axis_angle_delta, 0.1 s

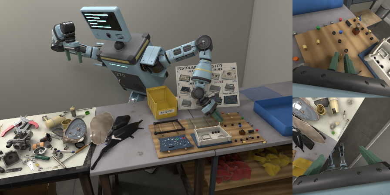R 393 -179 376, 0 0 -100, 0 -100 0, 110. L 104 723 35, -4 72 -69, 100 5 0, 18. Base. Camera 1243 1065 792, -70 -55 -46, -59 81 -7

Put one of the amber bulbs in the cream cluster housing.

right position: 0.0 0.0 0.0
left position: 0.0 0.0 -0.8; rotation: -0.06 0.13 0.99 0.3
base: 0.0 0.0 0.0
